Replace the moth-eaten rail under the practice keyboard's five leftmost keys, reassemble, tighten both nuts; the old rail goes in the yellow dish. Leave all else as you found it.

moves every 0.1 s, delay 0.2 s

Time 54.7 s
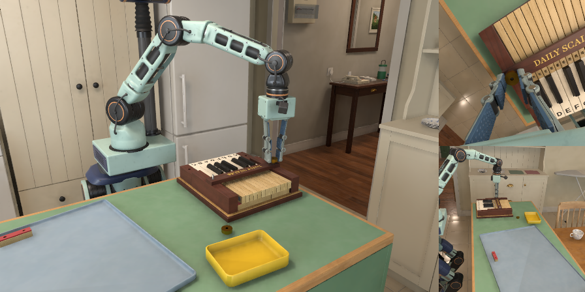C519 R542592499500600500409500458025e465502538

R499500500501439500500
R499500500501440500500
R498500500501440500500
R498500500501440500500
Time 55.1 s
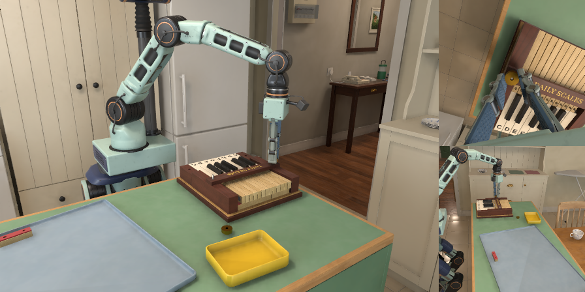C519 R542592499500600499477499403025e463502534

R498500500501440501500
R499500500501440501500
R499500499502440501500
R499500499502440501500
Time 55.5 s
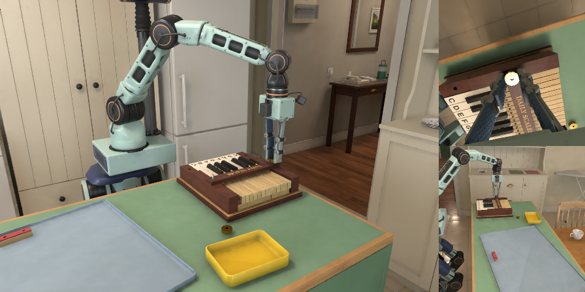C519 R542592499500600499570499428025e460503528

R499500499501440500500
R499500499501440500500
R499500499501440500500
R499500499501439500500
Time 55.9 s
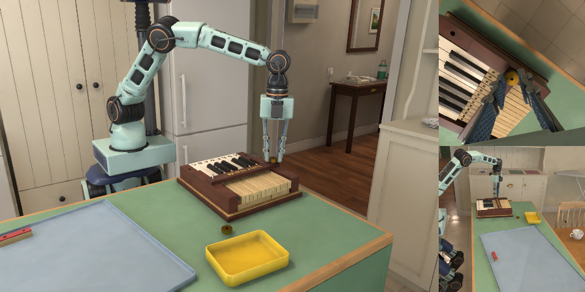C519 R541592499500600500600500498025e459504524

R500500499501440500500
R500500499501440500500
R500499499501444500500
R500499499501465500500
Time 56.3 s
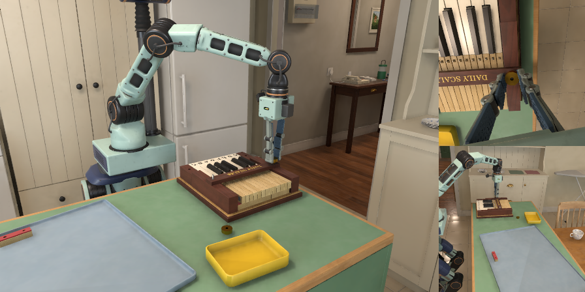C519 R541592499500600500563500577025e457506518

hold
R500499500500498499500
hold
hold
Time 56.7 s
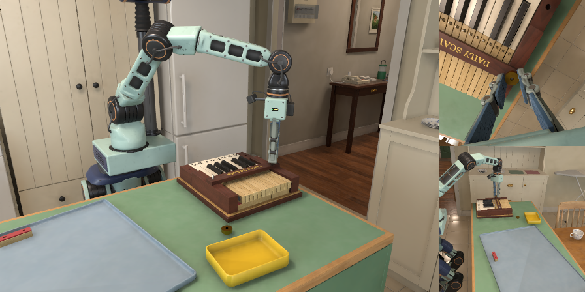C519 R541592499499600500526501597025e456508515

R500499500500502500513
R500500500500508500500
R500500500500528500500
R500500500500548500500
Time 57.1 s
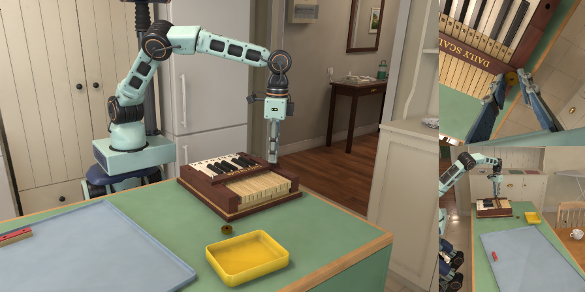C519 R541592499500600500528501596028e456508515

R500500500500558500500
R500500500500560500500
R500500500499559501500
R500500500499560501500
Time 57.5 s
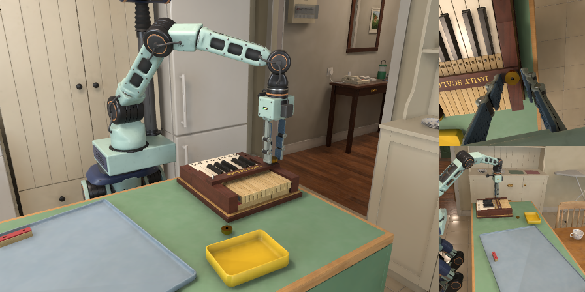C519 R541592499500600500589500546038e457506520

R500500500499559500500
R500500500499560500500
R500500501500560500500
R500500500500561500500
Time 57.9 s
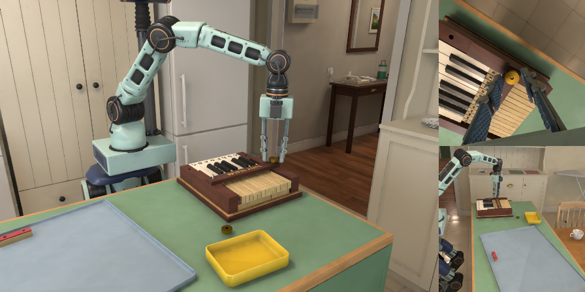C519 R541592499500600500595500470038e459504524

R499500500499560501500
R500500500499560501500
R501500500499560501500
R500500499500559500500
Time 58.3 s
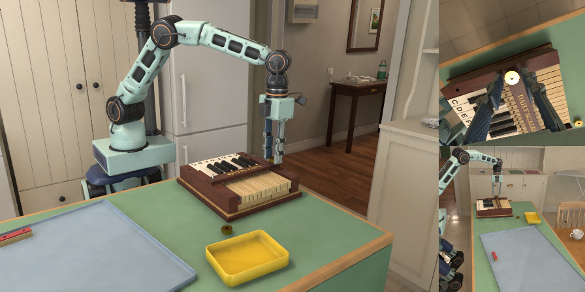C519 R541592499500600500536500407038e461502529

R500500500500560500500
R499499500499560500500
R500500501499559501500
R500500500500559501500
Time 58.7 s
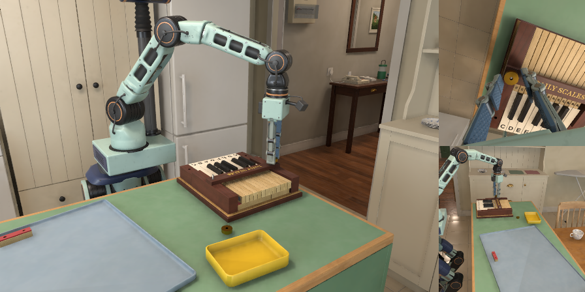C519 R541592499500600500449500414038e463502534

R500501500500560500500
R500500500499559500500
R500499500499559500500
R500500500499560501500
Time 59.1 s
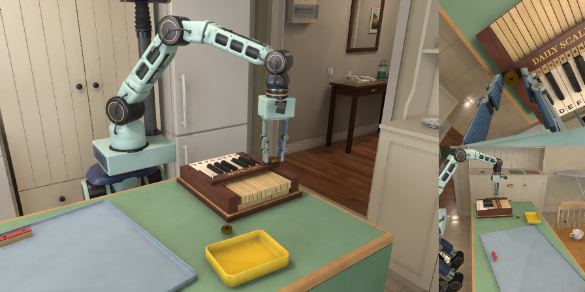C519 R541592499500600500400500495038e466502540

R500501500500560501500
R500500500500559500500
R500500500499560500500
R500500500499559500500
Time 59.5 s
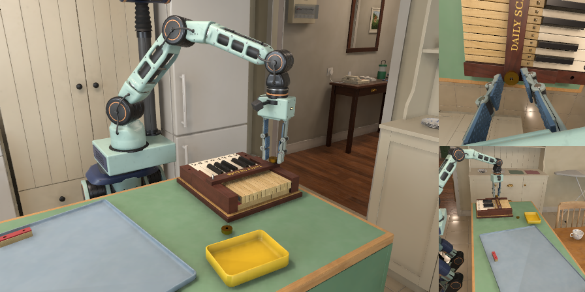C519 R541592499500600500426499568038e468502543

R500500500500559501500
R500500500500556501479
R500500500499535500500
R500500500499512500500
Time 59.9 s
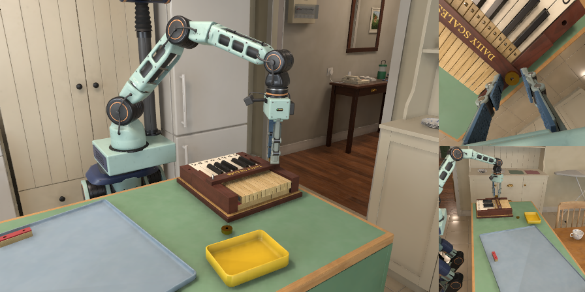C519 R541592499500600501505499600038e470503548

R500500500500502500500
hold
hold
hold
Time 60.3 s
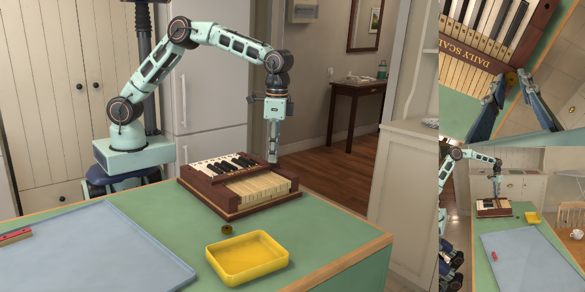C519 R541592500500600500526500597025e471503550

hold
R500500500500475500500
R500500500500450500500
R500500500501440500500
R500500500501439500500
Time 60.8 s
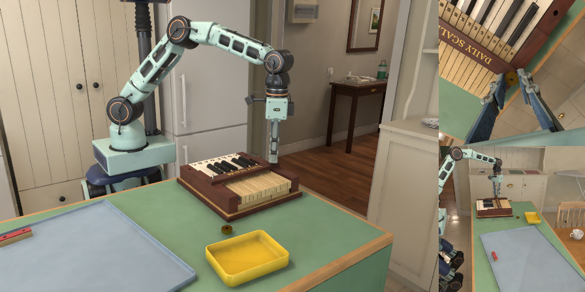C519 R541592499500600500491500600025e470503548

R500500500501441500500
R500500500501440500500
R500500500502440500500
R499500500502440500500
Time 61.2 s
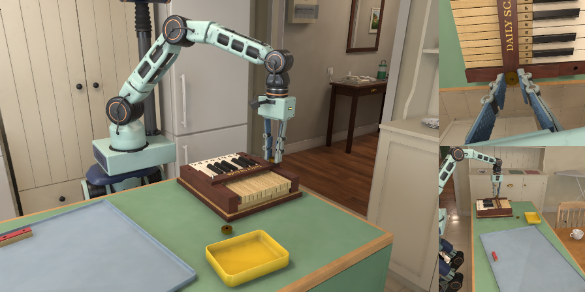C519 R541592499500600499423500564025e468502544

R499500501501440500500
R499500501501440500500
R499500501501440500500
R499500501501440500500
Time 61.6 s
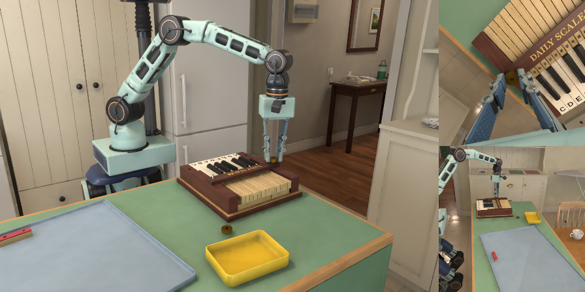C519 R542592499500600499405500469025e465501538

R499500501501439500500
R498500500501439500500
R498500500501440501500
R498500500501440501500
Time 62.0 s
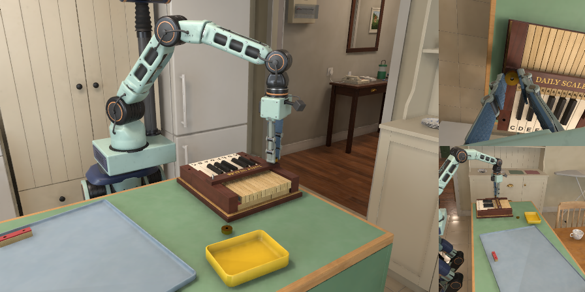C519 R542592499500600499455499410025e463501535

R498500500502440501500
R498500500501440501500
R498500500501439500500
R498500499501440500500
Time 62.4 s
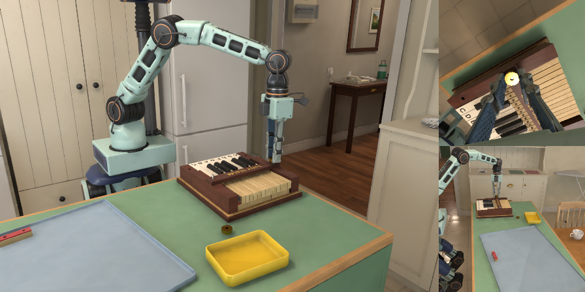C519 R542592499500600499542499409025e461502530

R499500499501440501500
R499499499501441501500
R499499499501440501500
R499499499501440500500
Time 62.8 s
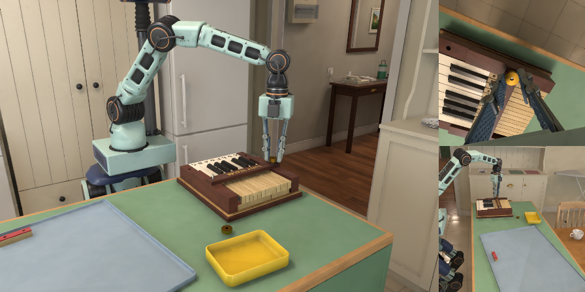C519 R542592499500600500597500477025e459503525

R499499499501440500500
R499499499501440500500
R500499499501440500500
R500499500501444500500
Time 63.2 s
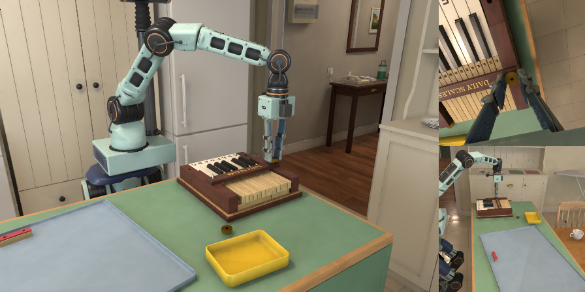C519 R541592499500600500572500570025e457506518

R500499500501465500500
R500499500500487500500
hold
hold
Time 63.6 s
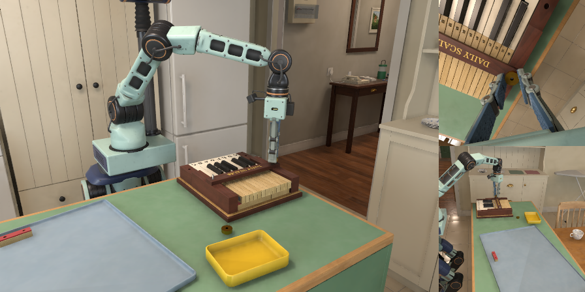C519 R541591499499600500526501597025e456508515

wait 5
R500498500500502500513
R500498500500508500500
R500499500500528500500
R500501501500548500500
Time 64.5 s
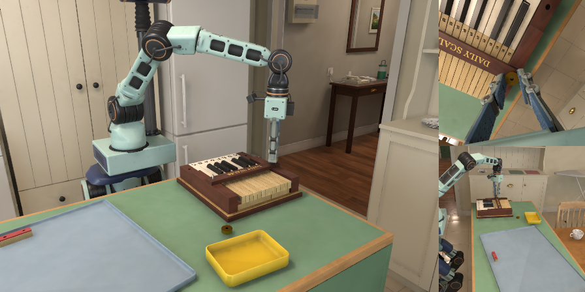C519 R541591499499600500528501596029e456508515

R500501500500558500500
R500500500499559500500
R500500500499560500500
R500500501499560500500
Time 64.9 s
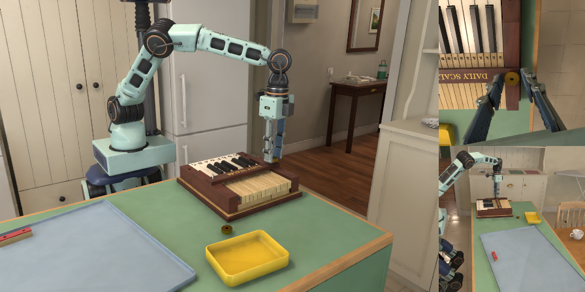C519 R541591499500600500583500555038e458506520

R500500500499561500500
R499500500500559501500
R499500500500559501500
R500500500499560500500
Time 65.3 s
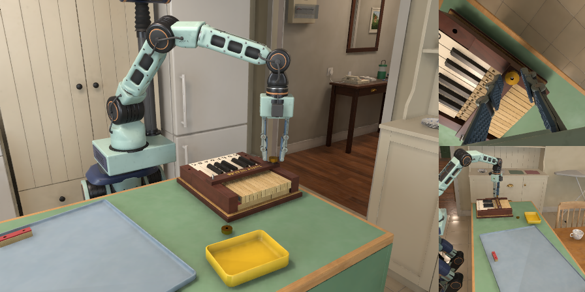C519 R541591499500600500598500480038e459504524

R500500500499560500500
R500500500500559500500
R500500499500559501500
R500500500499559501500
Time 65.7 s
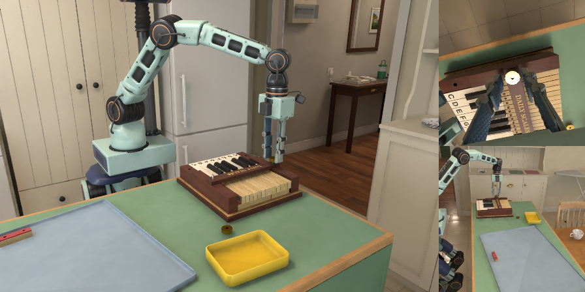C519 R541591500500600500546500411038e461502529

R500500500499560501500
R500499500499560500500
R500500500500560500500
R500500500500560500500
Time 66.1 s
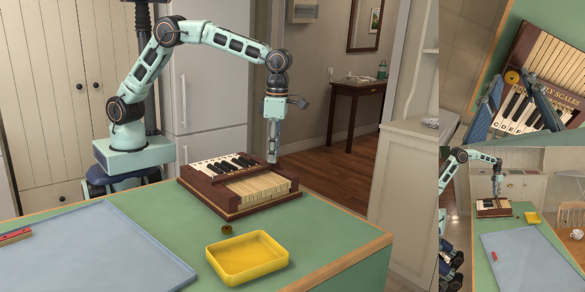C519 R541591499499600500450500413038e463502535

R500500500499559501500
R500500500499559501500
R500501500499560500500
R500500500499560500500
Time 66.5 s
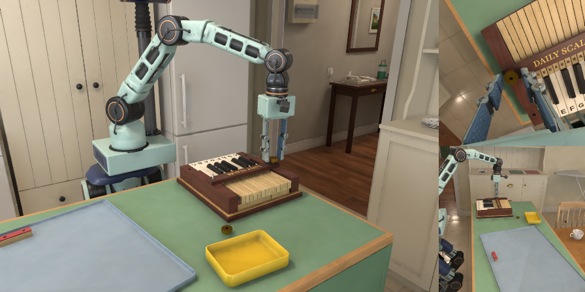C519 R541591499500600500404500473038e465502539

R500500500500559500500
R500500500500559500500
R500500500500560501500
R500500501499560501500
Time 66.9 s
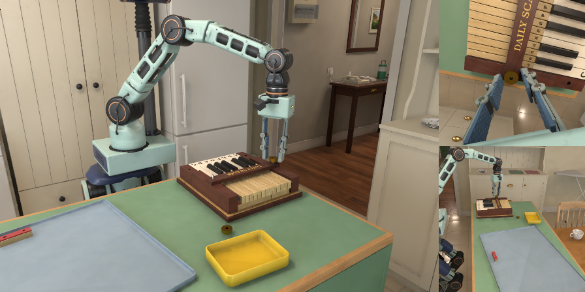C519 R541591500500600500419500558038e467502543

R501500500499559500500
R500500500499557500500
R500500499500544500500
R500500500500529501500
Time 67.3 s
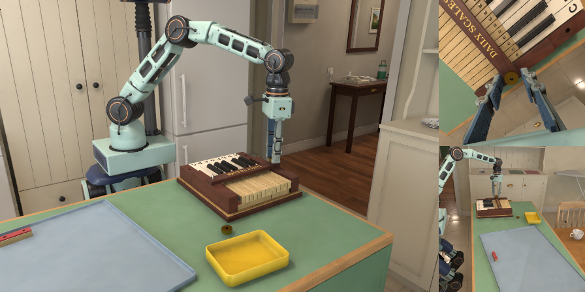C519 R541591500500600500493500600038e470503548

R500500500500521501500
R500500500500520500500e506503510
R499501499500520500500e515510524
R500501500500518500479e523519533
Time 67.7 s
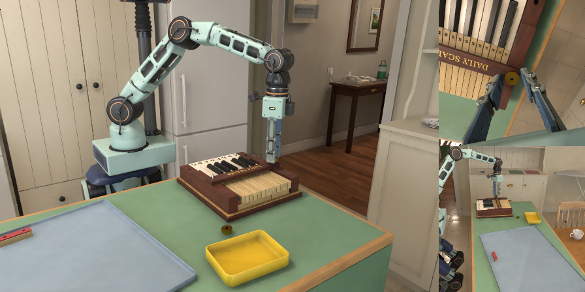C519 R541591500499600500543500590038e472504550

R502499501499511500500
Re506506509
hold
hold
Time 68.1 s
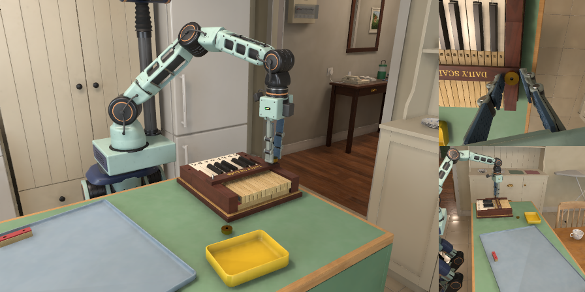C519 R542591500500600500564500577030e479509560

hold
hold
hold
R500499499500475500500
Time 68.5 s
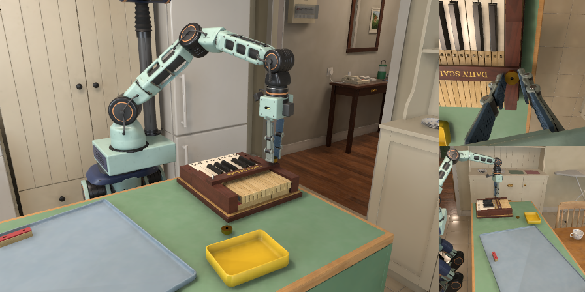C519 R541591500500600500564500577027e479510561

R499499499500450500500
R499499500501441499500
R499499500501441499500
R500499500501440500500
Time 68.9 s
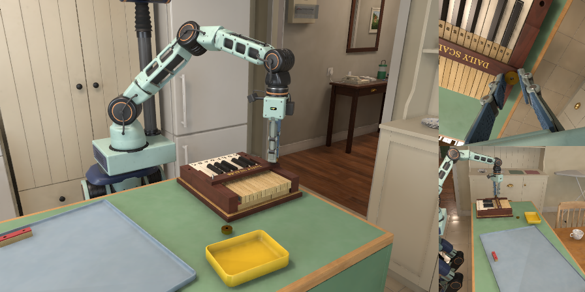C519 R541591500500600500512500599027e476507558

R500499500501440500500e494496490
R499499500501440499500
R499499500501440500500
R499500500501440500500
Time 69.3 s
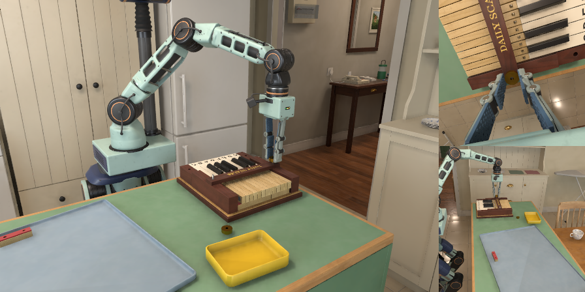C519 R541591500500600499438500578027e474505554

R499500500501440500500
R499500500501440500500
R499500500501440500500
R499500500501439500500
